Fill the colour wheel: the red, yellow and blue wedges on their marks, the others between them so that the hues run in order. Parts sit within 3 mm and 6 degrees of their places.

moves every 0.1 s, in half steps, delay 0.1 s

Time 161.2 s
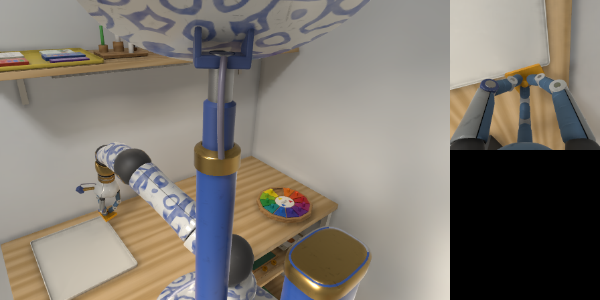C526 R402688505487599506506494600009t500487646i511506646m490506646e450599434

B499439500
B499443500
B499448500
B500454500
B500461500
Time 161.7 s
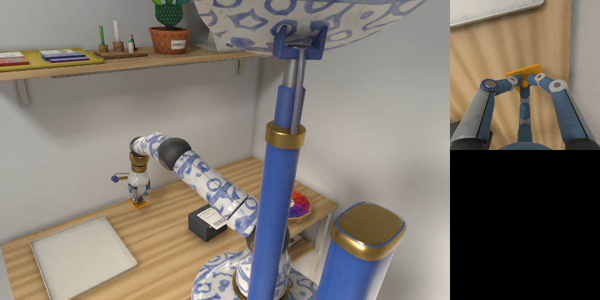C526 R423688521487599506506494600009t500487646i511506646m490506646e473599453

B500470500
B500480500
B500489500
hold
hold
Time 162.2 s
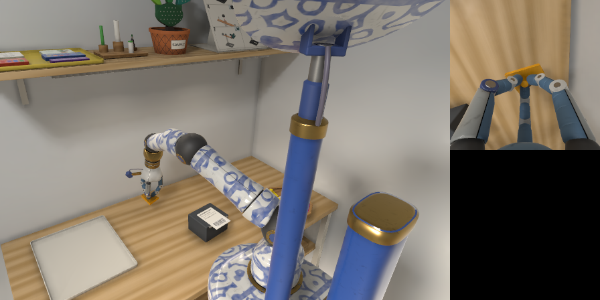C526 R430688528487599506506494600009t500487646i511506646m490506646e481599459

hold
R508500503500496500500t500510495m509493494
R521500506500490500500
R549498512500478500500
R578498521500466498500
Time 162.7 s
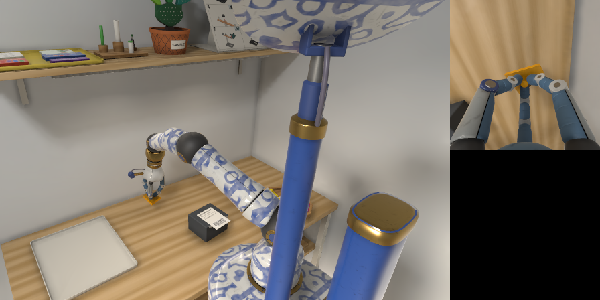C526 R435689529487599505497494600009t500487646i510506646m489505646e483597460

R606498530500454498500m510493494
R620498535502446498500t500512494i488492493m512492493
R626498536502442498500t500513493i487491492m514491492
R628498536501440496500t500514493i486491491m514491491
R626498536501442496500
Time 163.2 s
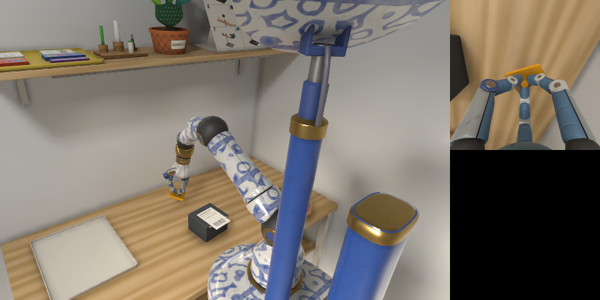C526 R466688538487599501451493587008t500487646i510506646m490505646e499587470

R628500536500442498500
R628500536500442498500e561496537
R627500538501442496500
R625498538501440496500
R628498536500440498500
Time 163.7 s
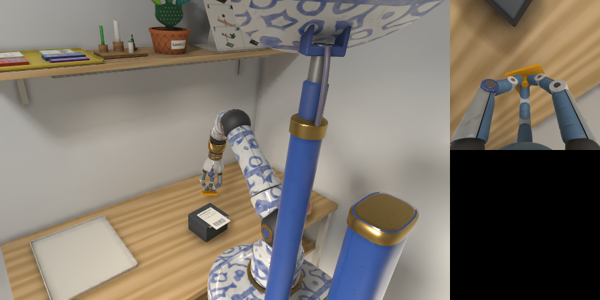C526 R501688547491599495413494549008t500487646i510506646m490505646e516586480

R628500536500442498500
R626500536500442498500
R626500536500440498500
R626500536500442498500
R628500536500442498500
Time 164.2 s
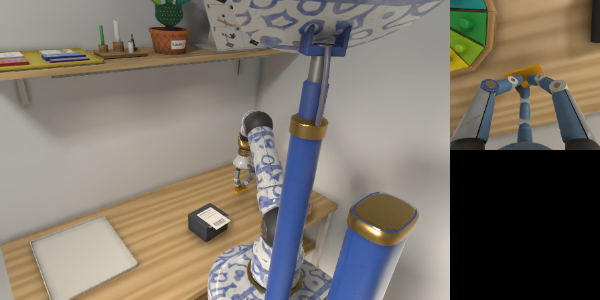C526 R535688556496600491400496497008t500487646i510506646m490505646e535591488

R626500536502442498500
R625500538502442498500
R622500535500444498500
R610504531500448498500
R593510526502458498500
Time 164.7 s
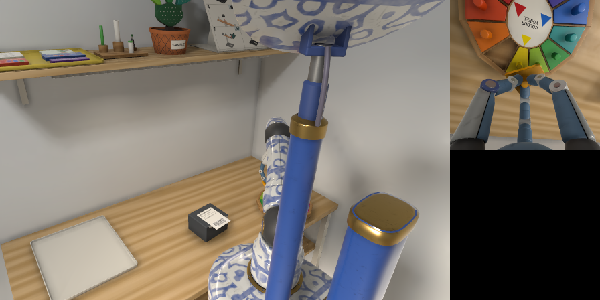C526 R568689565502600490415497448008t500487646i510506646m490505646e553603494

R560524518502472498500
R529538509500486498500
R510534504t500511494i489491493m512492493
R502522500t500510495i491493495m509493495
R500510500502500500500
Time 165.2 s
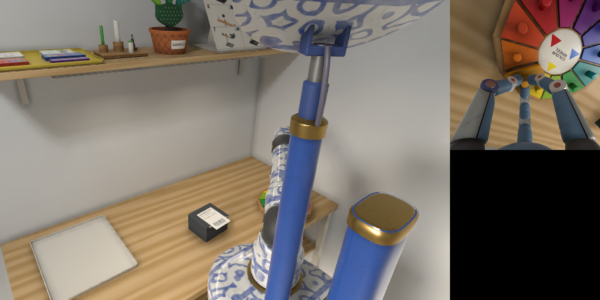C526 R577696568504600491422497437008t500487646i511506646m490506646e558613496

R498504500
hold
hold
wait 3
R500500502
R500502502500502500500
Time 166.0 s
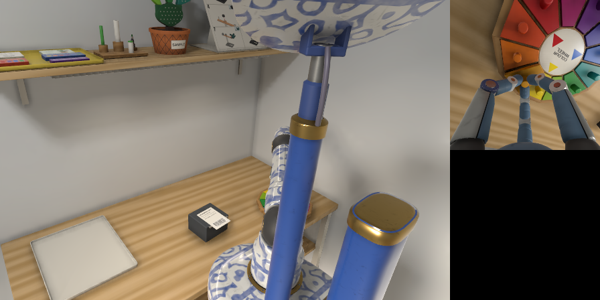C526 R576696568504600492422498437009t500487646i511506646m489506646e558612496

R500506502
R500510500500502500500
R500512500
R500510500
R500508500
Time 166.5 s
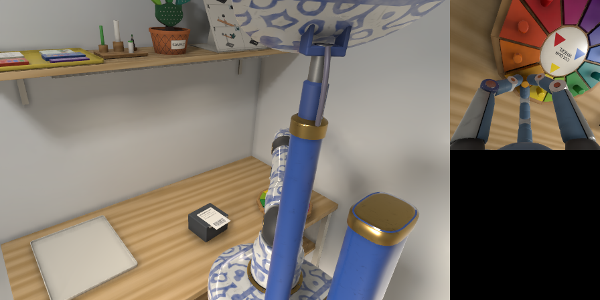C526 R576699568504600491421498438009t500487646i511506646m489506646e558614497

hold
hold
R500500500
hold
Rt500506497i494495497m506495497
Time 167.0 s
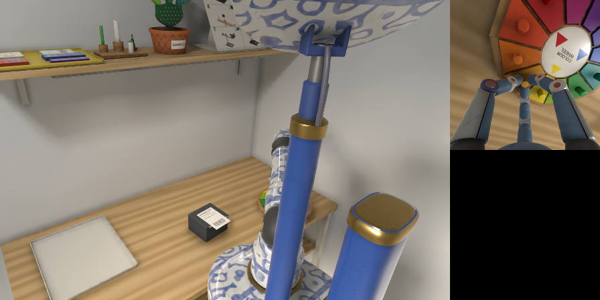C526 R576700568504600492421498438009t500487646i511506646m489506646e558615497

R500500500t500501499i499499499m502499499
R500502500t500499500i501500500m499500500
Rt500499500i501501500m499501500
Rt500498500i502501500m498501500
Rt500498500i502501500m498501500
R500498500t500493500i506503500m493504500
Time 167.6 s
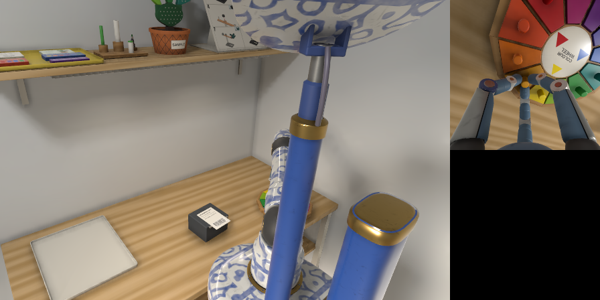C526 R576700568504600492421498438014t500484646i513508647m487507647e558615497

R498492500t500488500i510506500m489506500
R498480500t500484500i514508500m486509500
R500456500t500482500i516509500m484510500
R501434496t500482500i517510500m483510500
R499416484t500482500i517510500m483510500e489434482
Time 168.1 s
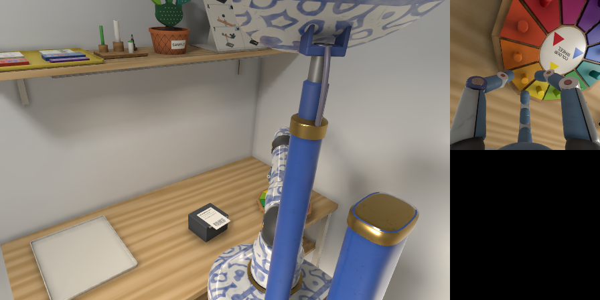C526 R576693568504600492421498438051t500465646i529516647m471517647e558610495

R498406463502500500500t500482500i517510500m483509500
R496402430506500503500t500482500i517510500m484509500
R494412402507500505500t500482500i517510500m484509500
R494434393507500505500t500482500i516509499m484510499
R495458408506500503500t500484500i516509499m484510499
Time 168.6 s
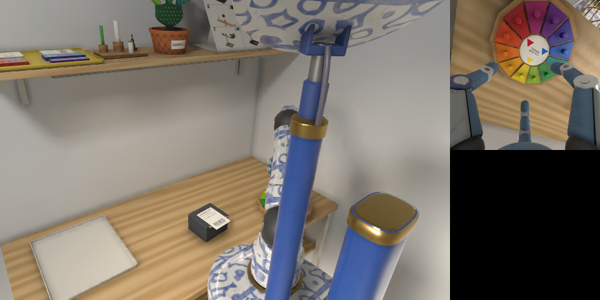C526 R575670552501600497421499438109t500437647i554531647m447531647e555576477

R498478439504500503500t500487501i515508500m485509500
R499492469i510506500m490506500
R500500488t500493499
Rt500496499
R500500500t500498499
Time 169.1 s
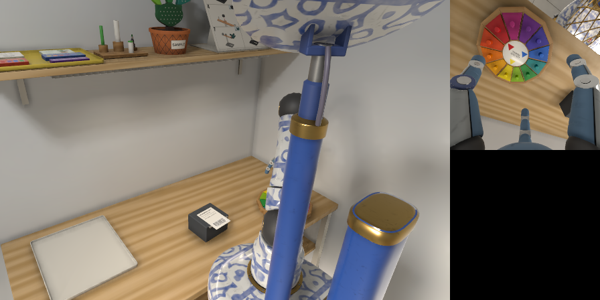C526 R575666540500600500421500438142t500419647i571541647m429541647e555568470

hold
hold
hold
hold
hold
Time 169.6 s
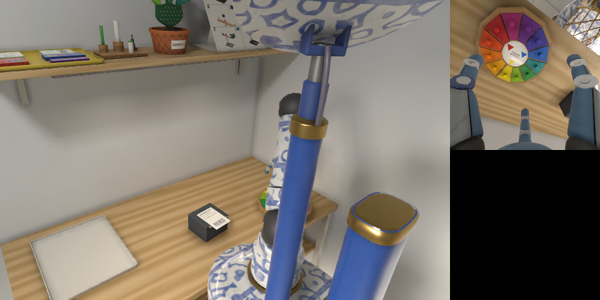C526 R575666540500600500421500438142t500418646i571541647m429541647e555568470

hold
hold
hold
hold
hold
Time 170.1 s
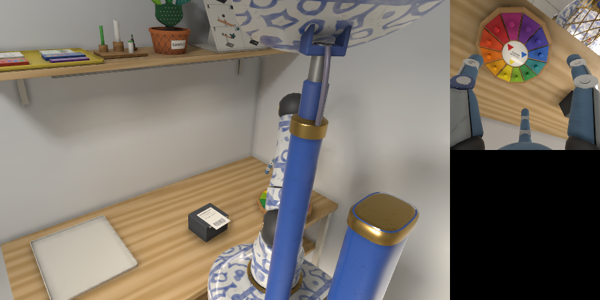C526 R575666540500600500421500438142t500418646i571541647m429541647e555568470

done
